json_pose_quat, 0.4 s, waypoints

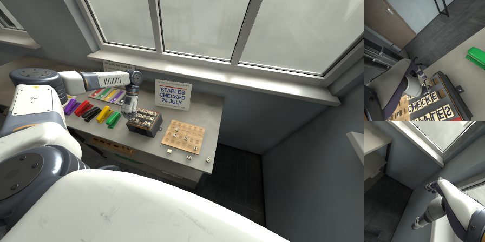R 346 -471 305, 0 0 -100, 100 0 0, 96, tips 15 -12 123, 21 106 124, 4 106 125, -13 107 122, -28 104 102. L 419 460 125, 0 -1 -100, 100 7 0, 9, tips 15 -29 125, 15 -62 126, 7 -44 67, -10 -42 59, -22 -41 53. Base. Head 22 53. Camera 119 28 673, 56 23 -80, 38 -93 0
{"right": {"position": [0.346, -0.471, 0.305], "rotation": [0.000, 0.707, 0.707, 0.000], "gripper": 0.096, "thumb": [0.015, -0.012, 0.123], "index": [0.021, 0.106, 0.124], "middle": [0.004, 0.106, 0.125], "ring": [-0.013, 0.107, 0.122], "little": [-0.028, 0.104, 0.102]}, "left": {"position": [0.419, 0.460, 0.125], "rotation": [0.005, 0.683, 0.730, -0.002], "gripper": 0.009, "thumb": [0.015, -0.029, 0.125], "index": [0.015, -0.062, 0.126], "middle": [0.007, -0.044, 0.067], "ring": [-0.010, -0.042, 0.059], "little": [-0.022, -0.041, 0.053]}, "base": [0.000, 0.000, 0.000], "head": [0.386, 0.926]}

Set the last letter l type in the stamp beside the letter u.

{"right": {"position": [0.346, -0.471, 0.304]}, "left": {"position": [0.418, 0.460, 0.110], "gripper": 0.000, "thumb": [0.016, -0.037, 0.123], "index": [0.016, -0.056, 0.124], "middle": [0.006, -0.044, 0.067], "ring": [-0.010, -0.042, 0.058]}}
